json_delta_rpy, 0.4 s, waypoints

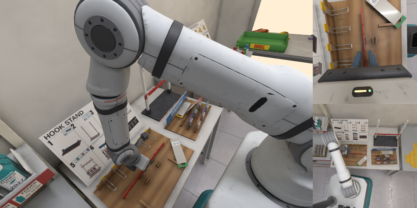R 459 140 793, 5 -37 -93, -99 -13 0, 22. Base. Camera 155 319 1415, 56 -53 -64, -73 -68 -8

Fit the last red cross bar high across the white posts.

{"arm": {"position": {"x": -0.2, "y": -1.0, "z": -39.9}, "rotation": {"roll": 0.1, "pitch": -0.5, "yaw": 0.5}}, "base": {"forward": 0.2, "left": 0.0, "turn_left": 0.0}}
